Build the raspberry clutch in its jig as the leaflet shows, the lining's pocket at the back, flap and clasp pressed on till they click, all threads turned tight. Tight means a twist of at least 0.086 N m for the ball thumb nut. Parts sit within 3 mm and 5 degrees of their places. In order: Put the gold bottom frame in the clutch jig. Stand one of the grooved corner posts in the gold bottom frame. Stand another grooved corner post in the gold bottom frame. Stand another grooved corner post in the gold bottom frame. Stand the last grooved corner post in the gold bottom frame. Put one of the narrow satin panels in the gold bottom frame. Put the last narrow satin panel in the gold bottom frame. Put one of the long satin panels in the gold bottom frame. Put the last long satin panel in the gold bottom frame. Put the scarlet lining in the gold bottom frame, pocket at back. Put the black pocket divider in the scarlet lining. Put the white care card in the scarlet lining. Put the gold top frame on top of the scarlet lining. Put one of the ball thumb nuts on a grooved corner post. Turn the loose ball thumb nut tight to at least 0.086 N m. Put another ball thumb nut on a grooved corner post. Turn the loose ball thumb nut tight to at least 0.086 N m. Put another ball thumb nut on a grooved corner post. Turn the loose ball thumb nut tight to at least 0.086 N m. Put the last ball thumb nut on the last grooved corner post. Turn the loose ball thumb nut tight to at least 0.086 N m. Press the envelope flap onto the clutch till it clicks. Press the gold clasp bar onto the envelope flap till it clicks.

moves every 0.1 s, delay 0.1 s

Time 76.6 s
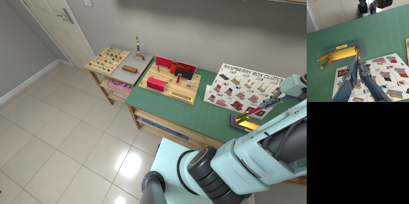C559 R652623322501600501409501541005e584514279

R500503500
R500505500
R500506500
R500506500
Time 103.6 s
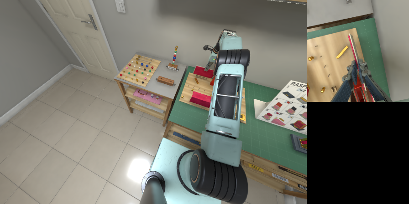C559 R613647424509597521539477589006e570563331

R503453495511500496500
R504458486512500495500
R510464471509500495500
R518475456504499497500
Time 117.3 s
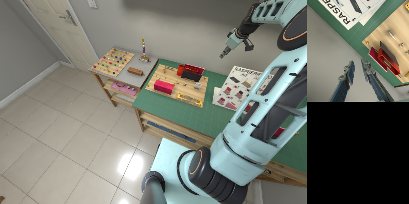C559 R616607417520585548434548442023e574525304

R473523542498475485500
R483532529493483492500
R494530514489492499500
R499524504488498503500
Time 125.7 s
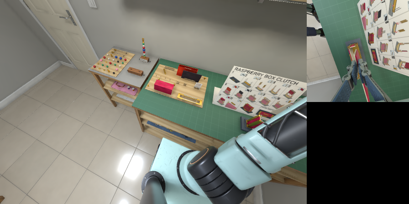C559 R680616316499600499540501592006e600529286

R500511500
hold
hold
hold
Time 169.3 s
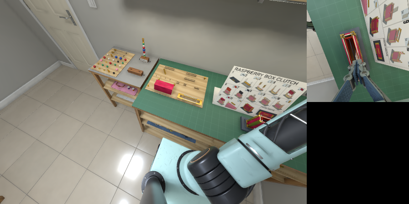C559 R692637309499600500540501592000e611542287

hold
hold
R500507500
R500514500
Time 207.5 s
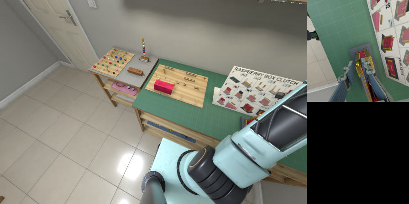C559 R667645311500600500533500594023e595528290

R500500500500442500500
R499500500500443500500
R500500500500441500500
R500500499500443500500
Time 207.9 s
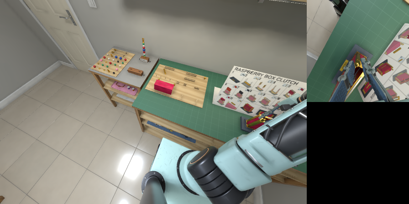C559 R667645311500600500448500586023e598526283

R501500500500442500500
R500500500500442500500
R500500500500443500500
R500500499500442500500
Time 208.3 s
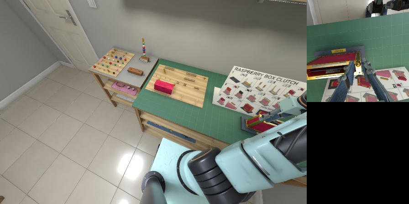C559 R667645311500600500401500516023e602526277

R500500499500442500500
R500500500500441500500
R500500500500441500500
R500500500500442500500
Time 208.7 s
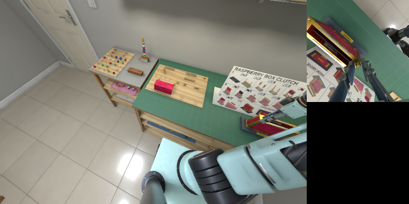C559 R667645311500600500425500434023e605526270

R500500500500443500500
R500500500500442500500
R500501500500441500500
R500500499500447500478
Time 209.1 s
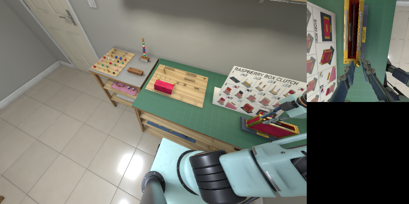C559 R667645311500600500503500400023e609528264

R500500499500467500500
R500500500500487500500
R500500500500498500500
hold
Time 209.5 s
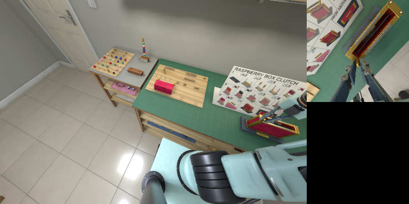C559 R667645311500600500552500415014e611529260

hold
hold
hold
R500500500500525500500
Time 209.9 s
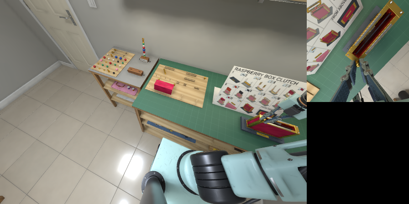C559 R667645311500600500552500414013e611529260

R500500500500549500500
R500500500500557500500
R500500500500557500500
R500500501500557500500
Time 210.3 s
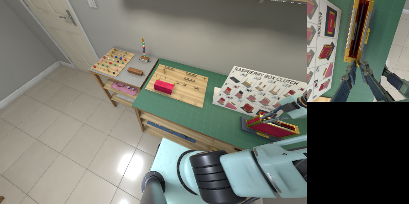C559 R667645311500600500496500400013e608528264

R500500501500557500500
R500500501500558500500
R500500501500558500500
R500500501500559500500
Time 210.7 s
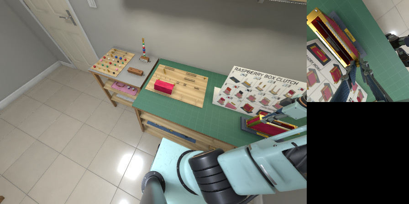C559 R667645311500600500422500438013e605527271

R500500500500558500500
R500500500500558500500
R500500501500558500500
R500500501500557500500
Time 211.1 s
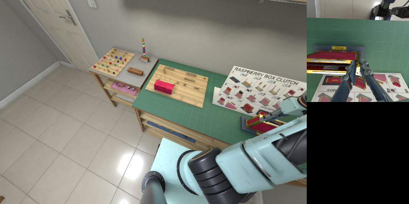C559 R667645311500600501402500522013e602526277

R500500501500557500500
R500500501500558500500
R500500500500557501500
R500501500500559501500
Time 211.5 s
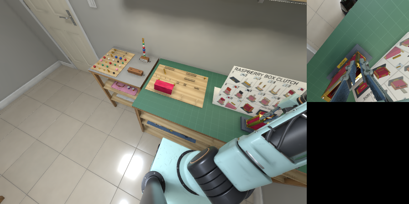C559 R667645311501600500453500588013e598526284

R500501500500559500500
R501500501500557500500
R501500501500558500500
R500501501500559500500
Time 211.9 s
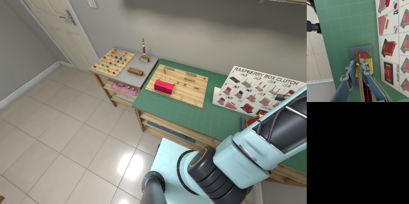C559 R667645311500600500538500593013e595528290

R500501500500558500500
R500501500500557500500
R500501500500557501500
R500501501500558501500
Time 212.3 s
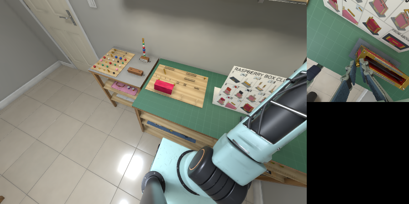C559 R667645311500600500596499529013e592530297

R500501501500557501500
R500501501499558501500
R500501501499558501500
R500501501500559501500
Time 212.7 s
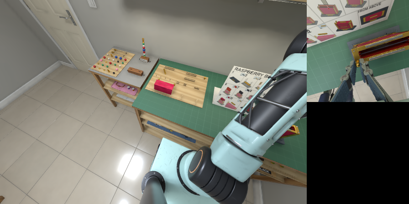C559 R668645311500600500585500447013e589534304

R499501501500554500500e493512516
R499501501500534500500
R499501501500511500500
hold
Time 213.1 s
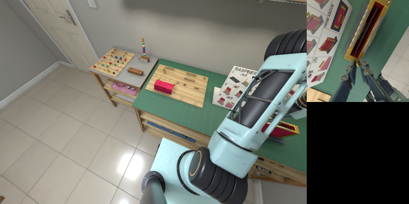C559 R668645311501600500527500404013e587538310

hold
R500501501500500500510
R500501501500500500509
R500501500500499500500
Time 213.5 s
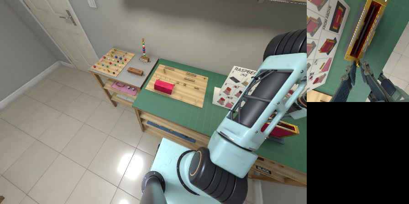C559 R667645311501600500525500403022e587539310

R500500499
R500499499500487500500
R500499499500464500500
R500499499500448500500
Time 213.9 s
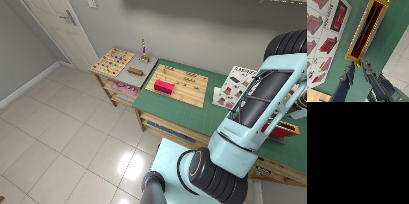C559 R667645311500600500533500405023e587538309

R500499499500444500500
R500500500500442499500
R500500500500442499500
R500500500500443500500
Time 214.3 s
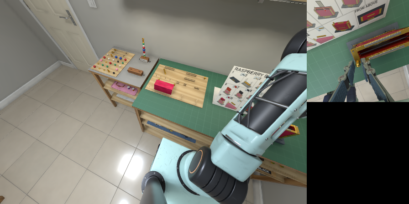C559 R667645311500600500592500460023e589533303

R500499500500443500500
R501500500500442499500
R500500499500443500500
R500500500500442500500
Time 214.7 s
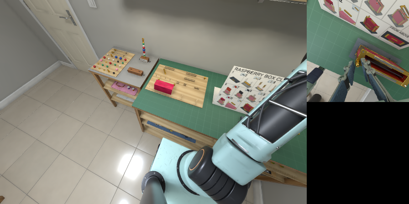C559 R667645311501600500590500543023e592530296

R500499500500444500500
R500500500500443500500
R500500500500442500500
R500500500500442500500
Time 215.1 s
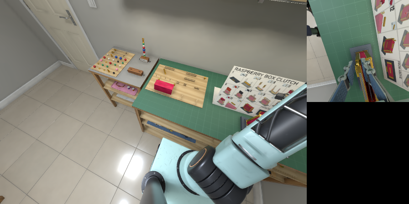C559 R667645311500600500525500597023e596527289

R500500499500442500500
R500500499500443500500
R500500500500442500500
R500500500500442500500
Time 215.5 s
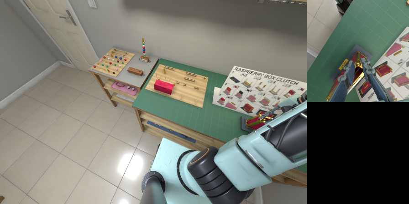C559 R667645311500600500443500582023e599526283

R501500500500442500500
R500500500500443500500
R500500500500441500500
R500500500500442500500
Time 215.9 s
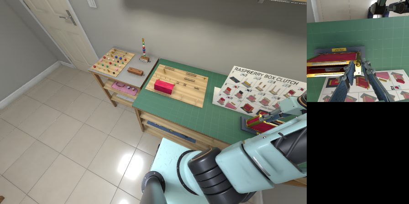C559 R667645311500600500400500510023e602526276

R500500500500442500500
R500500499500443500500
R500500499500443500500
R500500500500442500500
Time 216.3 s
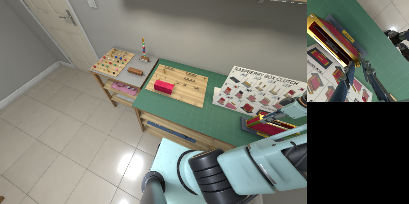C559 R668645311500600500436500423023e606527268

R500500500500442500500
R500501500500443500500
R500501500500442500500
R500500500500456500478
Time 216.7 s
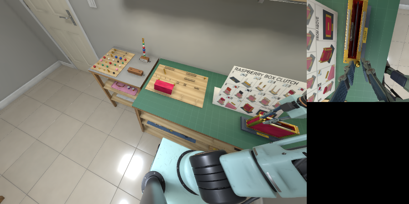C559 R668645311500600500508500400023e609528263

R500500500500479500500
hold
hold
hold
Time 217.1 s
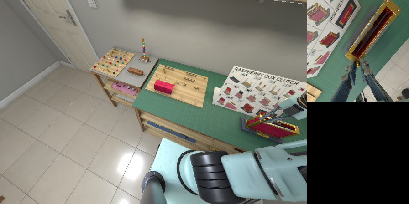C559 R667645311500600500547500412014e611529260

hold
hold
hold
R500500500500525500500
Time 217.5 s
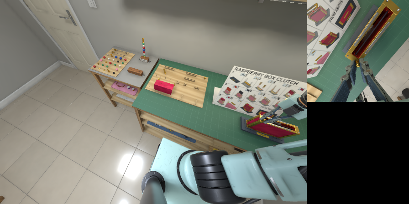C559 R667645311500600500546500411013e611529260

R500500500500549500500
R500500500500558500500
R500500500500559500500
R500500500500558500500
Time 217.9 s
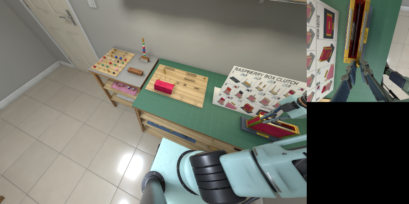C559 R668645311500600500489500401013e608528264

R500500501500559500500
R500500501500559500500
R500500501500558500500
R500500500500558500500
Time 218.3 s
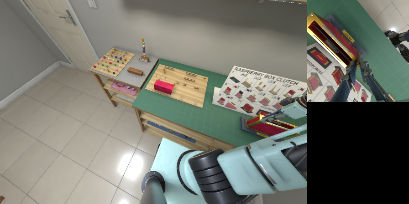C559 R668645311500600500416500445013e605526271

R500500501500558500500
R500500501500558500500
R500500501500558500500
R500500500500558500500
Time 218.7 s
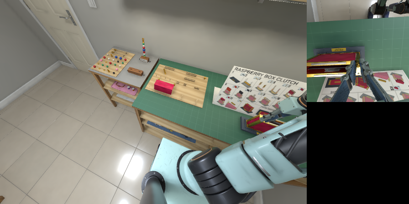C559 R667645311500600500405500530013e601526278

R500500500500559500500
R501500500500559501500
R501500500500559501500
R501500501500559500500
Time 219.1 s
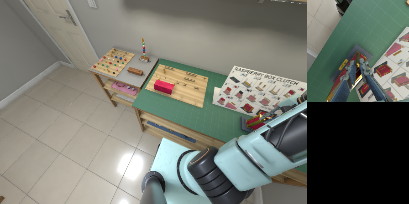C559 R667645311500600500473500596013e597527286

R501500500500558500500
R501500500500560500500
R501500500500559500500
R501500500500558500500
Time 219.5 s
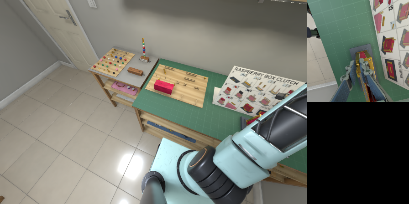C559 R667645311500600500558500581013e594529293

R500500500500559500500
R500500500499559500500
R500500500499557501500
R500500500500545501500e494509516
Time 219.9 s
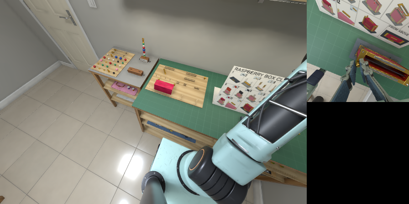C559 R667645311500600501598499518013e592531298

R500500500500533500500
R500500500500526500500
R500500500500525500500
R499500500500525500500
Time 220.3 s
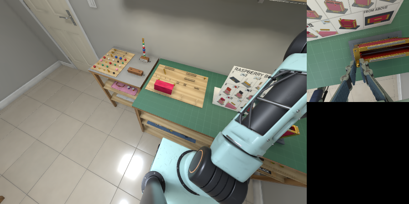C559 R668645311500600501593500463013e589534303

R499500500500525501500
R499500500500525501500
R499500500500526501500
R499500500500526500500
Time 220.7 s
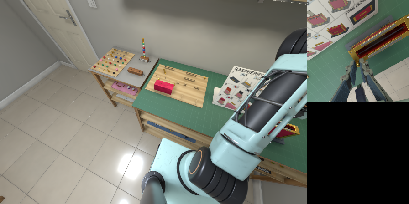C559 R668645311500600501573500431013e588536306

R500500500500525500500
R500500500500519501500
R500500501500512501500
R499500501500509500500
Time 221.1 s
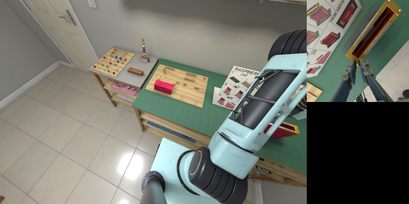C559 R668645311500600501545500411014e587537309

R499500501500509500500
R499500500500509500500
R500500501500508500500
R500500501500505500500
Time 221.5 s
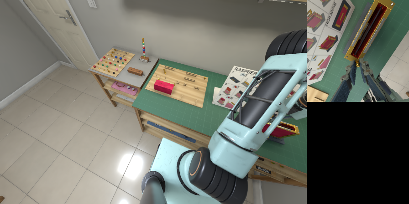C559 R667645311500600500533500406014e587538310

hold
hold
R499500501500500500510
hold
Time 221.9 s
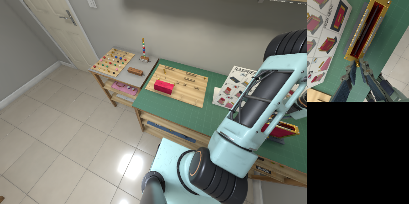C559 R668645311501600500529500404013e587539310

R500500500
hold
R501499499
R500490500
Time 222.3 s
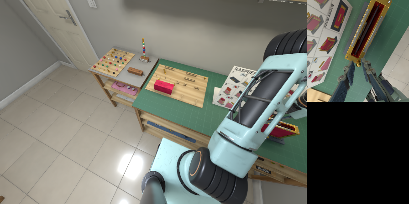C559 R667645311501600500529500404024e587539310

R498479501500499500500
R489470507500493500500
R479468515500483500500
R466481526500470500500
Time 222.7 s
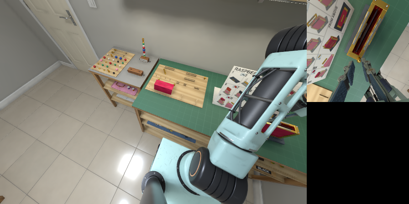C559 R664635313501600500537500407024e580532308

R456497534500459501500
R450506538499454500500
R450508538499455500500
R448508539500454500500
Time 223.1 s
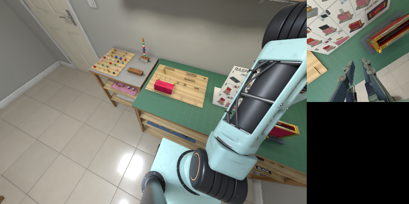C559 R648633325501600500578499437024e570525306

R450508538500455500500
R450508538500454501500
R449508540500454501500
R451507538500456501500
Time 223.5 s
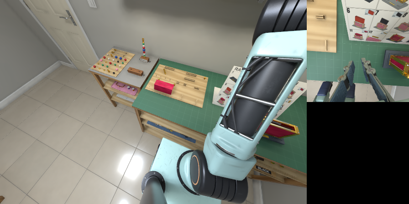C559 R626637343501600500600499503024e560521305

R450507538500455501500
R456507533501461500500
R463506528501467500500
R474504520501476501500
